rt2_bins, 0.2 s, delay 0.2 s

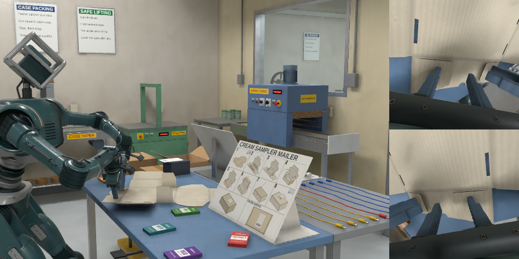R 380 3 834, 5 46 -89, -8 -88 -46, 50. L 389 116 835, -5 -47 -88, -9 -88 47, 50. Base. Camera 573 -1798 1327, 8 99 -13, 100 -8 -1

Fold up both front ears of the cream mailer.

0 128 125 137 128 128 128 138 128 132 137 128 128 128 139 128 128 128
